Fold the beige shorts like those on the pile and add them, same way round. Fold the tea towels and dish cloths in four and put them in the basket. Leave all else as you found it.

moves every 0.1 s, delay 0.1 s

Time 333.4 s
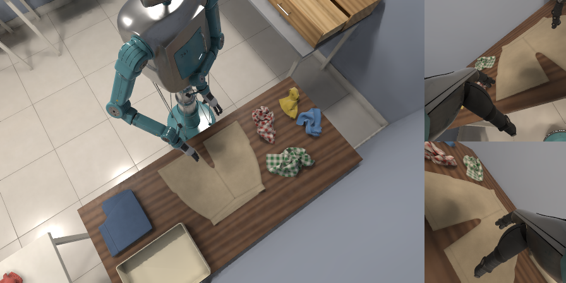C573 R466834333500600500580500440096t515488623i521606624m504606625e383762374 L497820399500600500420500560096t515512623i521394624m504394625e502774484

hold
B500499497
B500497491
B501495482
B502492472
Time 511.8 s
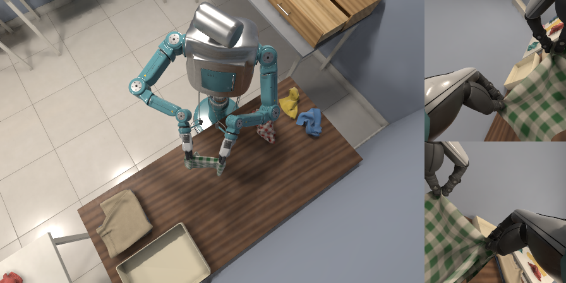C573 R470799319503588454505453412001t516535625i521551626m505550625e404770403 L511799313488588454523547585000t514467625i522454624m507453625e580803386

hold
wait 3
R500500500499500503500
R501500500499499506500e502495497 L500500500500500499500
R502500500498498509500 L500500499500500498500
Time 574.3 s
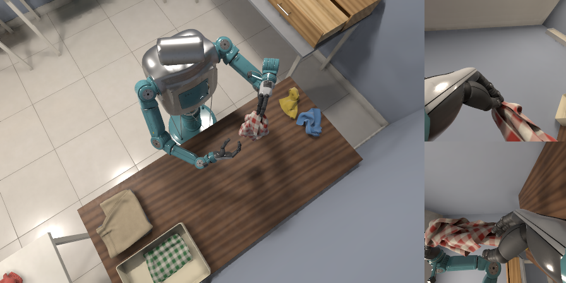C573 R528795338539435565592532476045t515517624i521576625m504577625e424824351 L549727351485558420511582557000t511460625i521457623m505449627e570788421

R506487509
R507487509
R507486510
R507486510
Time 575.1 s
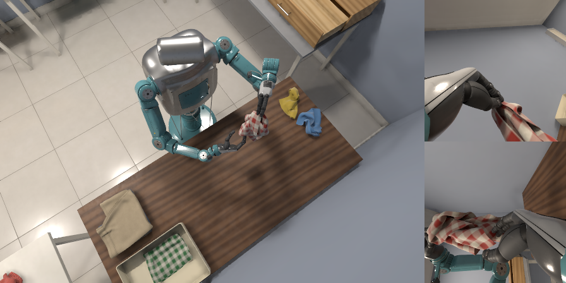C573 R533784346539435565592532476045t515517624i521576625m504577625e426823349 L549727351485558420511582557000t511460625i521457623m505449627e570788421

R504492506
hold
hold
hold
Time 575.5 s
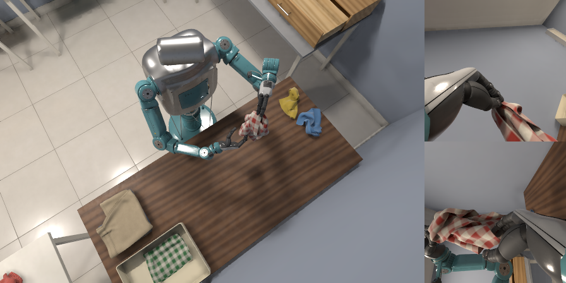C573 R535781348539435565592532476045t515517624i521576625m504577625e427822349 L549727351485558420511582557000t511460625i521457623m505449627e570788421

Rt500506500i500495500m500495500
hold
Ri500495500m500495500
Rt500504500i500495500m500495500
Rt500504500i500495500m500495500
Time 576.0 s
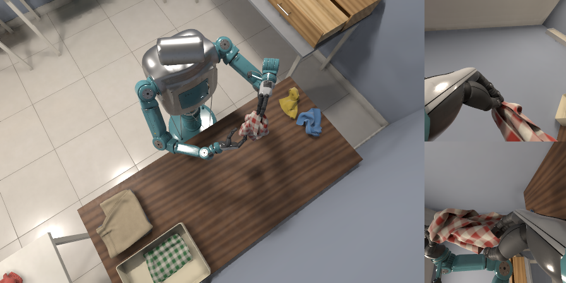C573 R535781348539435565592532476034t515523624i521571625m504572625e427822349 L549727351485558420511582557000t511460625i521457623m505449627e570788421

Ri500495500m500495500
Rt500504500i500495500m500495500
Rt500504500i500495500m500495500
Rt500504500i500495500m500495500
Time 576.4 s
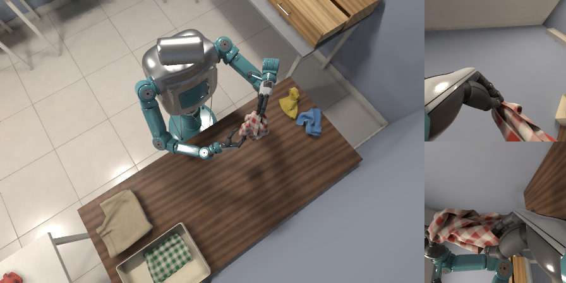C573 R535781348539435565592532476024t515527624i521565625m504566625e427822349 L549727351485558420511582557000t511460625i521457623m505449627e570788421

Rt500504500i500495500m500495500
Rt500504500i500495500m500495500
Rt500504500i500495500m500495500
Rt500505500i500495500m500494500
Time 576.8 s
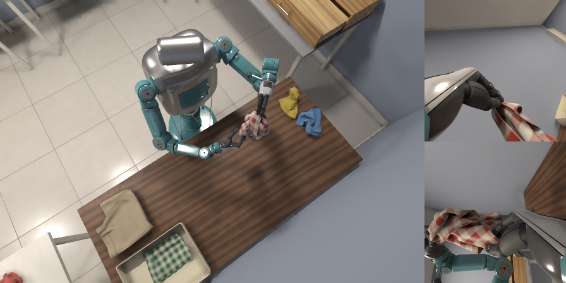C573 R535781348539435565592532476013t516531624i521559626m504559626e427822349 L549727351485558420511582557000t511460625i521457623m505449627e570788421

Rt500505500i500494500m500494500
Rt499505500i500494500m500494500
Rt499505500i500494500m500494500
Rt500505500i500494499m500494500
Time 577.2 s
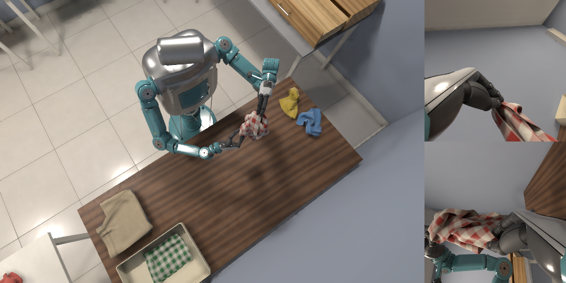C573 R535781348539435565592532476001t515537625i521553626m504552626e427822349 L549727351485558420511582557000t511460625i521457623m505449627e570788421

Rt500505500i500494499m500495500
Rt500507499
Rt500506499i499497499m500498499
Rt502514495i498491497m500495497
Rt503523491i497484494m501491495
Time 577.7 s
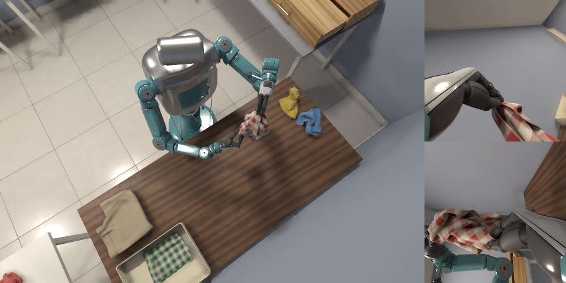C573 R535781348539435565592532476000t514538626i522551626m504549627e427822349 L549727351485558420511582557000t511460625i521457623m505449627e570788421

Rt504530487i497480491m501489494
Rt504530487i496481491
Ri494486493
Ri496485492
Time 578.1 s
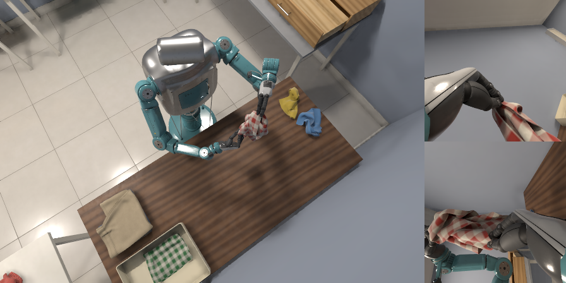C573 R535781348539435565592532476000t514540625i523547624m506548626e427822349 L549727351485558420511582557000t511460625i521457623m505449627e570788421

Ri496483492
hold
hold
hold
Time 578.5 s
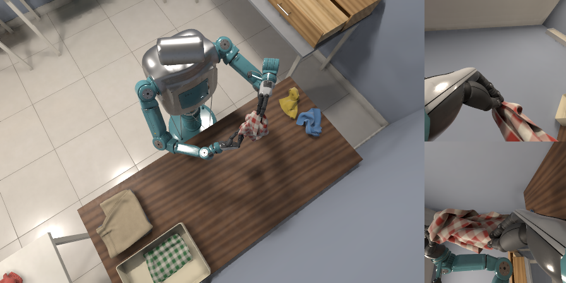C573 R535781348539435565592532476000t514541625i522548625m506548626e427822349 L549727351485558420511582557000t511460625i521457623m505449627e570788421

hold
hold
hold
hold
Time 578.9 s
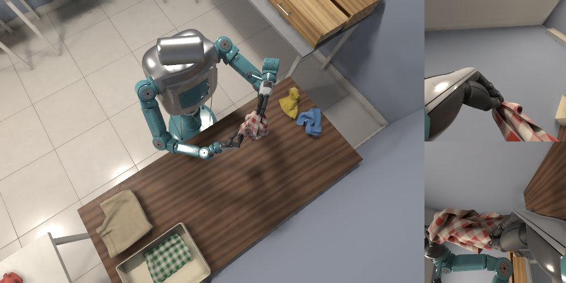C573 R535781348539435565592532476000t514541625i522547625m506548626e427822349 L549727351485558420511582557000t511460625i521457623m505449627e570788421

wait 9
R497496497496501499500 L500500499500499500500
R493493493491502498500 L499501499500498500500
R488489489486502496500 L498501498499497500500
R486487488484502496500 L499502497499497500500
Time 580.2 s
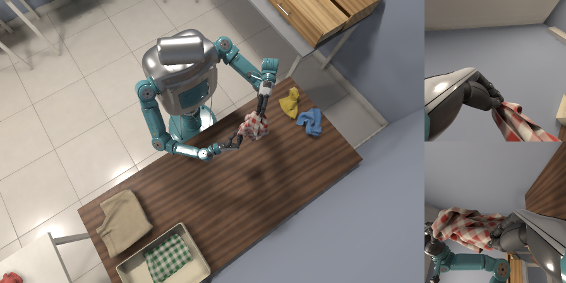C573 R533779346539440569592528472000t514541625i522547625m506548626e426821347 L549727350486558419510582557000t511460625i521457623m505449627e570788421

R486485487483503495500 L499502497500497500500
R487486488482503495500 L499502498500496500500
R487486487482503495500e493485486 L498501498500496500500
R487486487482503495500e493485487 L499502498500496500500
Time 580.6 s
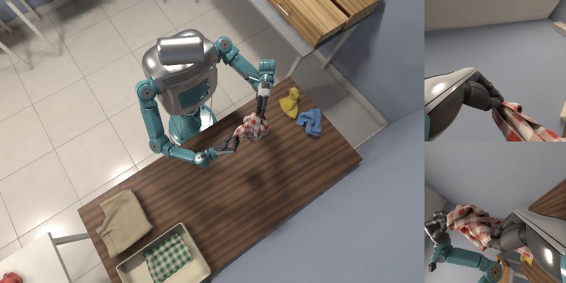C573 R527775342539454580592515464000t514541625i522547625m506548626e424817343 L549728349490557419507582557000t511460625i521457623m505449627e570789420

R487485487482503495500 L499502497500496500500
R487485489482503496500 L499502497500496500500
R487485489482503496500 L499502498500496500500
R488485489482503495500 L499502498500496500500
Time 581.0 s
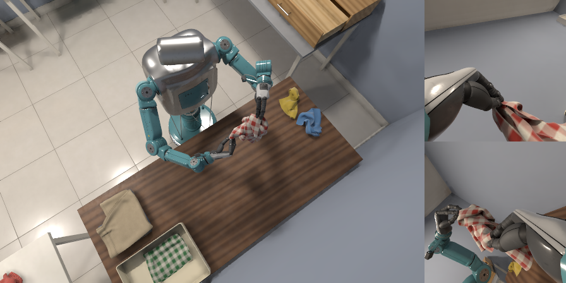C573 R521769337540476588591496458000t514541625i522547625m506548626e421810337 L549729348495557418503582557000t511460625i521457623m505449627e569789420

R489485489483504496500 L499502498500496500500
R489486490483505497500 L499501498500497500500
R488486490483507498500 L499501498501497500500
R488486490484508499500 L499502498501497500500
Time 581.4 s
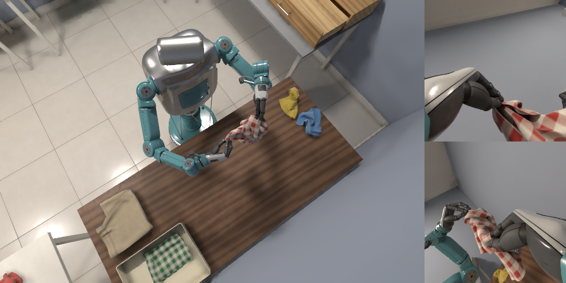C573 R517764332545496589587480455000t514541625i522547625m506548626e419805334 L548730347499557418500582557000t511460625i521457623m505449627e568789419

R488485491484509500500 L499502498501497500500
R489485491484509500500 L499502497501497500500
R490486491484509500500 L499502497501497500500
R490486491484509500500 L499502498501497500500
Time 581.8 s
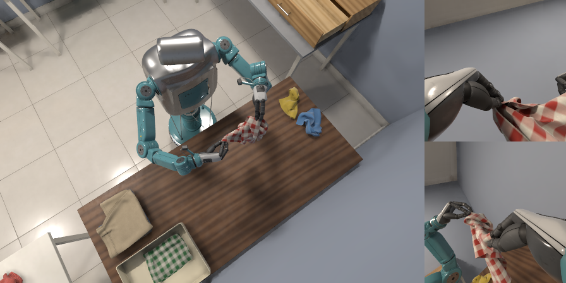C573 R512758328557516581581469450000t514541625i522547625m506548626e413799330 L548730346503559419498581559000t511460625i521457623m505449627e568789418

R490486491484509500500 L499502498501497500500
R490485492484509499500 L499502498501497499500
R491487492484509500500 L499502498500497500500
R491487492484509500500 L499502498500497500500
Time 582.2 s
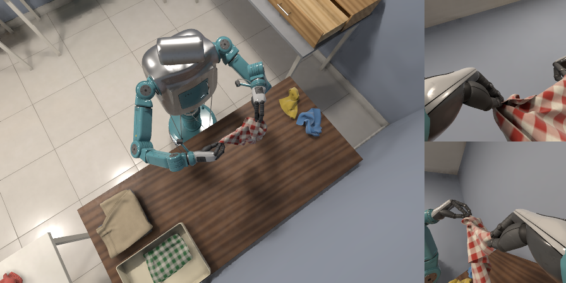C573 R509753324567534566574456448000t515541625i522547625m506548626e407793328 L548731345507560420496580560000t511460625i521457623m505449627e567788417

R491487492484509500500e485483497 L499502498501497500500
R492487492484509500500 L499502498501496500500
R492486493484509500500 L500502498501496500500
R493488493484509500500 L500502499501497500500
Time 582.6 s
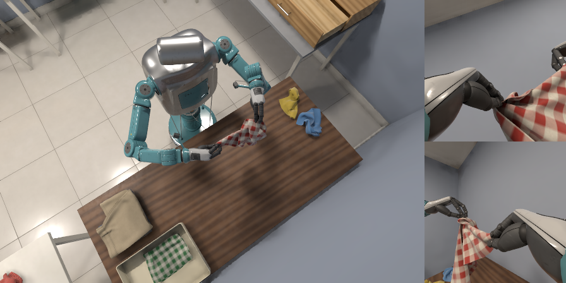C573 R505748319574547547567444451000t514541625i522547625m506548626e401786326 L547732344510560421492580560000t511460625i521457623m505449627e566788417

R494490494487507500500 L500501499501498500500
R496492496491505500500 L499501499501498500500
R498496498495503500500
hold
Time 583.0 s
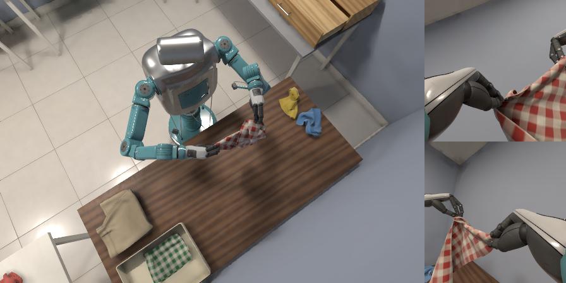C573 R503744317578554532562436455000t514541625i522547625m506548626e398782326 L548733344513561422490579561000t511460625i521457623m505449627e566788416

L500500500
hold
hold
hold
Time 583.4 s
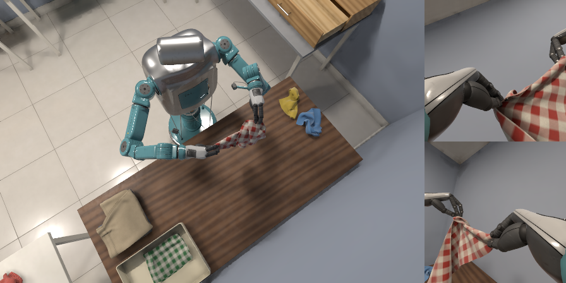C573 R503744317578554531562436455000t514541625i522547625m506548626e397782326 L548733344513561422490579561000t511460625i521457623m505449627e566787416

hold
hold
hold
hold
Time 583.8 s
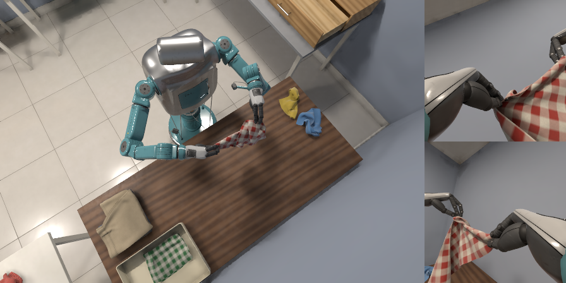C573 R503744317578554531562436455000t514541625i522547625m506548626e397782326 L547733344513561422490579561000t511460625i521457623m505449627e566787416

hold
hold
hold
hold
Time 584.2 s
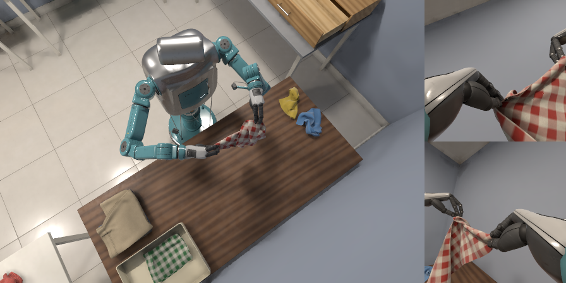C573 R503744317578554531562436455000t514541625i522547625m506548626e397782326 L548733344513561422490579561000t511460625i521457623m505449627e566787416

hold
hold
hold
hold
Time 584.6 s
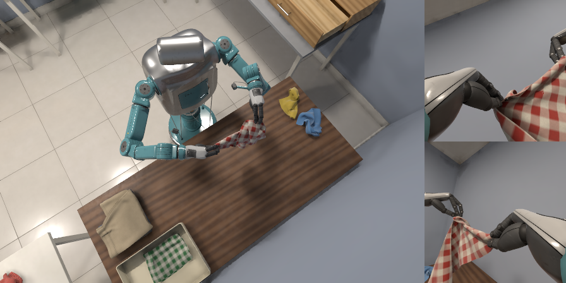C573 R503744317578554531562436455000t514541625i522547625m506548626e397782326 L548733344513561422490579561000t511460625i521457623m505449627e566787416

hold
hold
hold
hold
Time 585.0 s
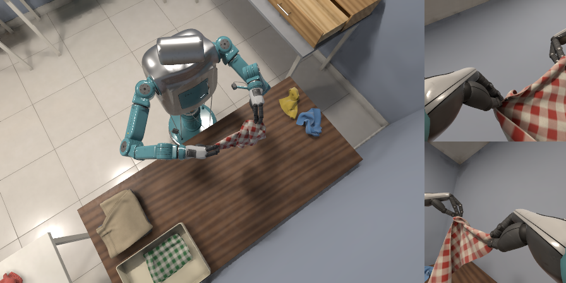C573 R503744317578554531562436455000t514541625i522547625m506548626e397782326 L548733344513561422490579561000t511460625i521457623m505449627e566787416

hold
hold
hold
hold
hold
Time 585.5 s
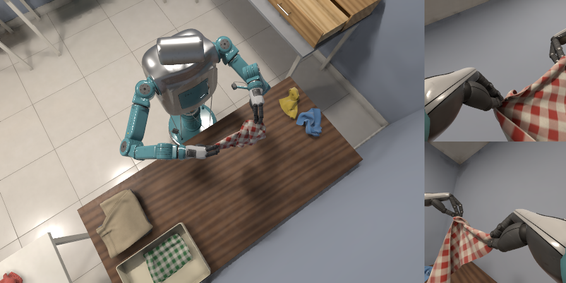C573 R503744317578554531562436455000t514541625i522547625m506548626e397782326 L548733344513561422490579561000t511460625i521457623m505449627e566787416

hold
hold
hold
hold
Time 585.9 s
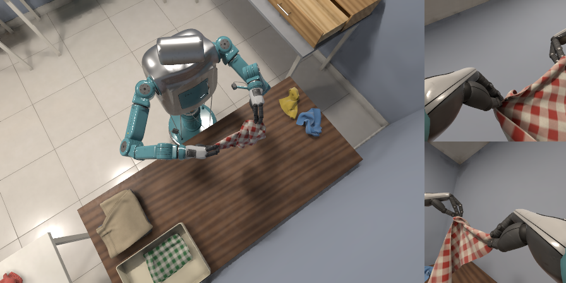C573 R503744317578554531562436455000t514541625i522547625m506548626e397782326 L548733344513561422490579561000t511460625i521457623m505449627e566787416

hold
L501500501t506476491i499509496m499510495
L503500502t506481493i499506497m499509496
L504500503t505484495i500505498m500508497
L504500503500499500500t506486495i501504498m501507496
L504500503t506487496i500503499m501507497
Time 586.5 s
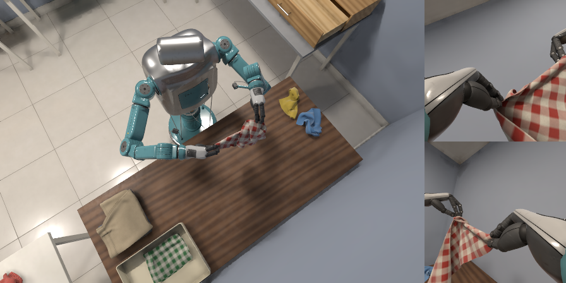C573 R503744317578554531562436455000t514541625i522547625m506548626e397782326 L549733345513561422490579561000t511460625i521456623m504448627e566788416

L505500503t505488496
L505500503t505488497i500501500
L505500503500499500500t505489497i500501500m500506497
L504500503
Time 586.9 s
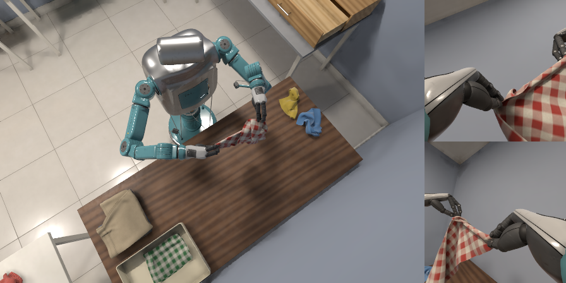C573 R503744317578554531562436455000t514541625i522547625m506548626e397782326 L550733346513561422490579561000t511460625i521456623m504448627e567788417

L504500503t505490497i500501500
L504500503500499500500
L505500503
L505500503
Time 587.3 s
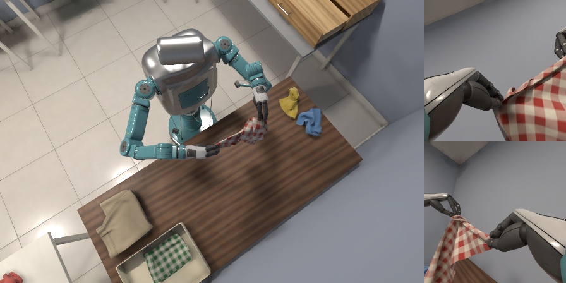C573 R503744317578554531562436455000t514541625i522547625m506548626e397782326 L552733347514561422488579560000t511460625i521455624m503448627e568788418

L505500503
L505499503500499499500
L504500503t505491498
L504500503500499500500
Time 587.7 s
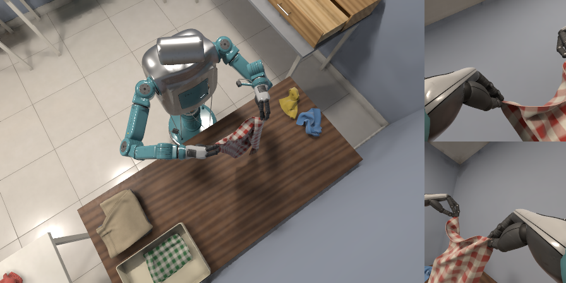C573 R503744317578554531562436455000t514541625i522547625m506548626e397782326 L554733348515561422488579560000t511460625i522455624m504449627e569788420

L504500503i499502499
L504500503
L504500503500499500500
L504500502
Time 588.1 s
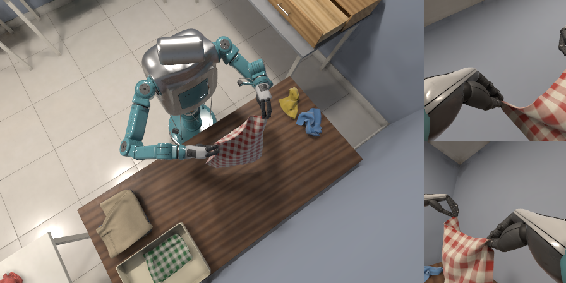C573 R503744317578554531562436455000t514541625i522547625m506548626e397782326 L556733350516561423488579560000t511460625i521454624m504449627e570789421

L502500501
hold
hold
hold
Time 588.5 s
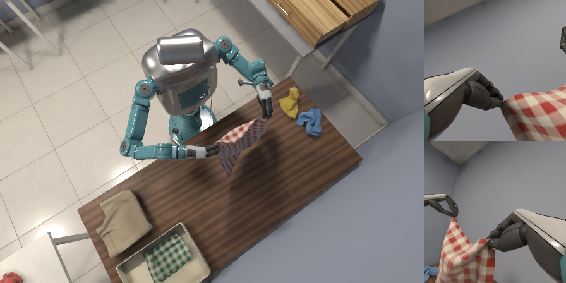C573 R503744317578554531562436455000t514541625i522547625m506548626e397782326 L557733350517561423487579560000t511459625i521454624m504449627e570789421

hold
hold
hold
hold
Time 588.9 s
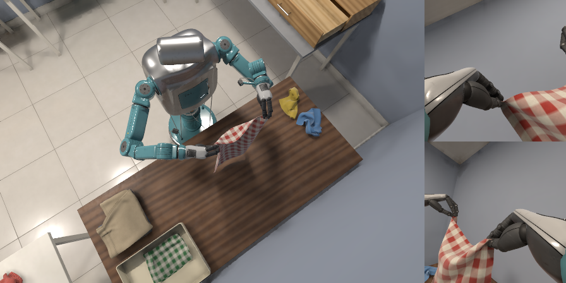C573 R503744317578554531562436455000t514541625i522547625m506548626e397782326 L557733350517561423487579560000t511459625i521454624m504449627e570789421

hold
hold
hold
hold
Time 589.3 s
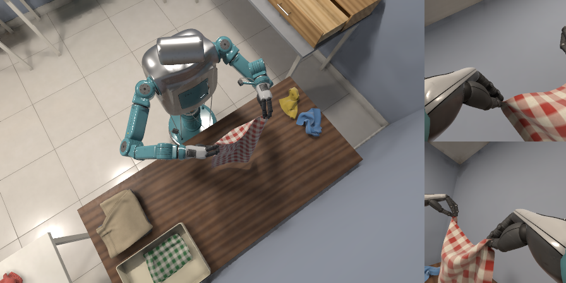C573 R503744317578554531562436455000t514541625i522547625m506548626e397782326 L557733350517561423487579560000t511459625i521454624m504449627e570789421

hold
hold
hold
hold
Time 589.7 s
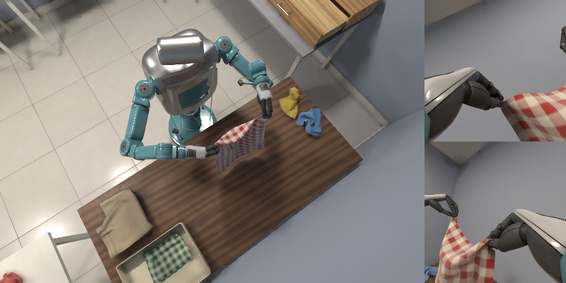C573 R503744317578554531562436455000t514541625i522547625m506548626e397782326 L557733350516561423487579560000t511459625i521454624m504449627e570789421

R499498500498503501500 L500500501500499500500t505489497i499504499
R499496500495505501500 Lt506481493i499509496m501508496
R498494501493508501500 L500499502500498500500t507473488i498515493m501511494
R498494501493509502500 L500499502500497500500t507471487i498515493
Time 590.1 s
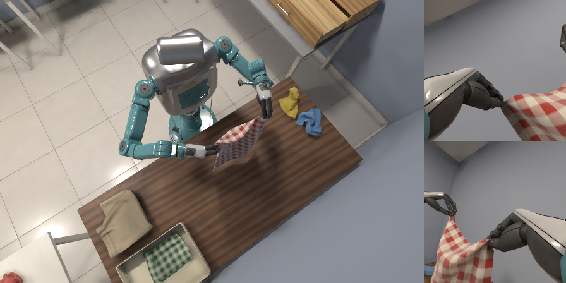C573 R503743316579556524560434455000t514541625i522547625m506548626e397780326 L557733350517561423487579560000t511459625i521456624m504450626e570789421

R498493500492510502500 L499500502500497500500
R498493500492510503500 L499500502500497500500
R498493501492510503500 L500500502500497500500m503509495
R498493501492510502500 L500500502500497500500
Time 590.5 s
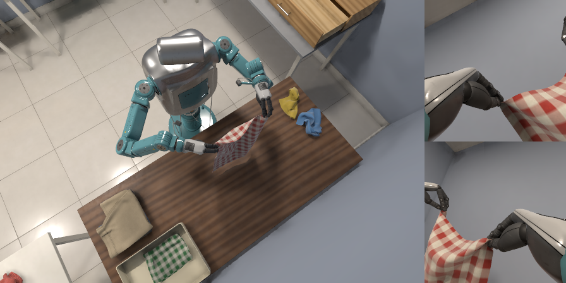C573 R502741316579561507556431454000t514541625i522548625m506548626e395776326 L557733351521561424484579559000t510457624i520456624m502452626e570788421

R498493501491510502500 L500500501501497500500
R498493501491510502500 L499500501501497500500
R498493501492510503500 L499500502500497500500
R499493501492510503500 L500500502500497500500
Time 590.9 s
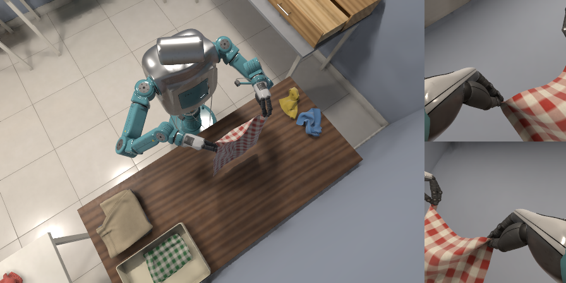C573 R501738315578562490552428455000t514541625i522548625m506548626e396773325 L557733352524562425482579559000t511457624i520456624m504451626e570787420

R499493501492511502500 L500499502500497500500
R499494500492511502500 L500499502500497500500
R498493500492510502500 L499500502500497500500
R498493500492510503500 L499501501500497501500
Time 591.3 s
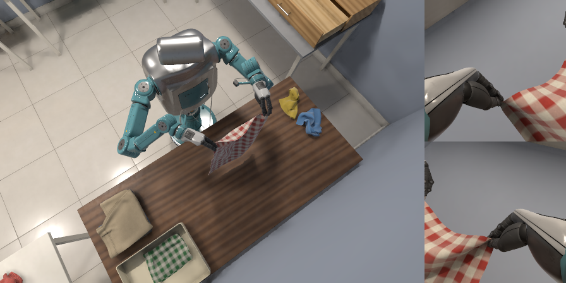C573 R501735315572562469547424456000t514541625i522548625m506548626e399770324 L557733353527562426479579558000t511457624i520455624m504451626e569786420

R499495501493508502500 L500500501500497501500
R500496501495506501500 L500500501500498500500
L500500501
hold
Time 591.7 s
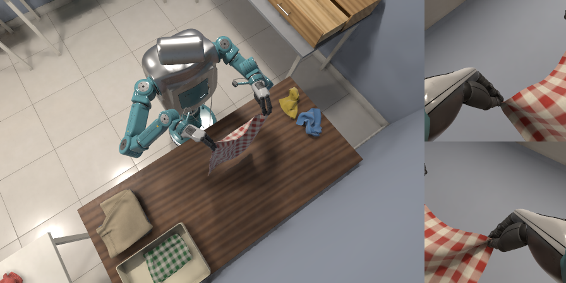C573 R500733314567561457544421457000t514541625i522548625m506548626e402768324 L557733353529562427477579557000t511457624i520455624m504451626e569786419

hold
hold
hold
hold
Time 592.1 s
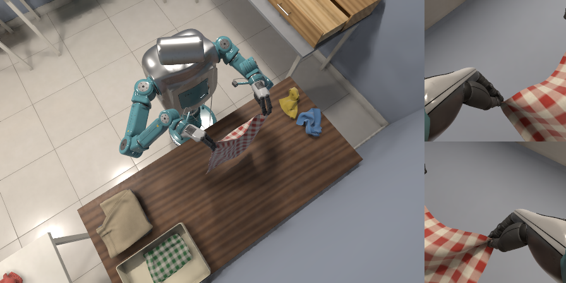C573 R500733314566561456544421457000t514541625i522548625m506548626e403767324 L557733353529562427477579557000t511457624i520455624m504451626e569786419

hold
hold
hold
hold
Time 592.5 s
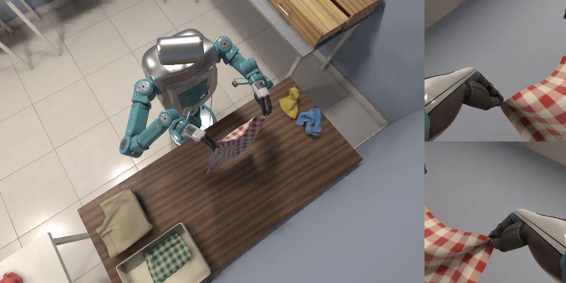C573 R500733314566561456544421457000t514541625i522548625m506548626e403767324 L557733353529562427477579557000t511457624i520455624m504451626e569786419

hold
hold
hold
hold
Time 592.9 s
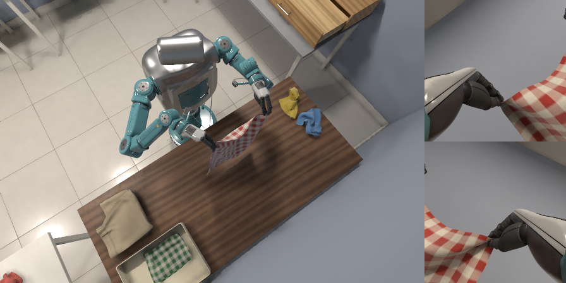C573 R500733314566561456544421457000t514541625i522548625m506548626e403767324 L557733353529562427477579557000t511457624i520455624m504451626e569786419

hold
hold
hold
hold
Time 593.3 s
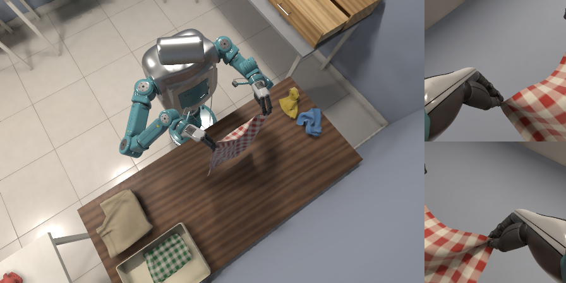C573 R500733314566561456544421457000t514541625i522548625m506548626e403767324 L557733353529562427477579557000t511457624i520455624m504451626e569786419

hold
hold
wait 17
B496499500
B484496500
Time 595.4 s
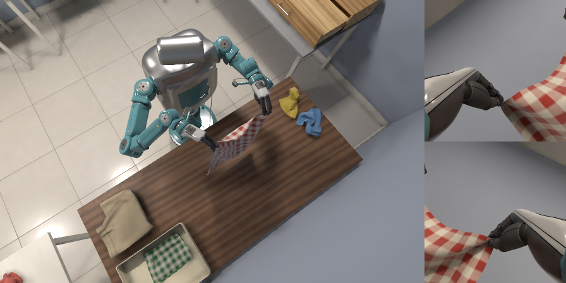C573 R500733314566561456544421457000t514541625i522548625m506548626e403767324 L557733353529562427477579557000t511457624i520455624m504451626e569786419

B469492501
B456489501
B448487501
B446487501
